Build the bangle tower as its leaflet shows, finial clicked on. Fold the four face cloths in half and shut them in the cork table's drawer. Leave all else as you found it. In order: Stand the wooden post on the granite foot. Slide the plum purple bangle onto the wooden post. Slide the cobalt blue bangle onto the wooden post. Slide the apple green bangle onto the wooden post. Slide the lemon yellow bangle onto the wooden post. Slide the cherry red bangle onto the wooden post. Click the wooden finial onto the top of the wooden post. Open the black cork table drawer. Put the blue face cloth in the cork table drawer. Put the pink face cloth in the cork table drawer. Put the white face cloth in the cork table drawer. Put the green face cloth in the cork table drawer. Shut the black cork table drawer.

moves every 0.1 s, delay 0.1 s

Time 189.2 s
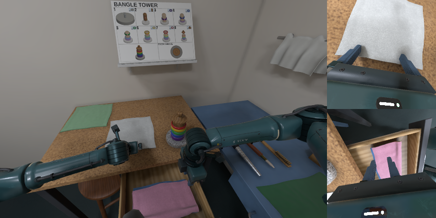C535 R524624311500600500521500402033e597553310 L458623345488573567598499519110e397575275 E488535

L503504478
L503504479
L503504482
L502503485
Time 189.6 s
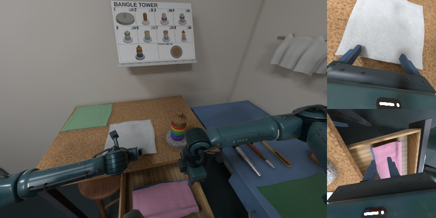C535 R524624311500600500521500402033e597553310 L459623338488573567598499519110e395577273 E488535

L502504488
L501504492
hold
hold
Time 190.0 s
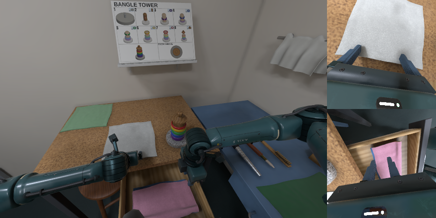C535 R524624311500600500521500402033e597553310 L460623335488573567598499519110e395577273 E488535

hold
R500496502 L499495497
R499492504500500500503 L498486497498499500494
R495490507 L492481500497494498500
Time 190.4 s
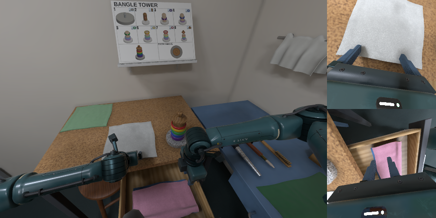C535 R524623311500600500521500402033e598552310 L459620334488574566598499519108e395576273 E488535

R490490509500500500504 L487484503495488496492
R487491509 L484489504494484495500
R487493509 L485493503493484495496e502495505
R488494509 L485495503494484495500
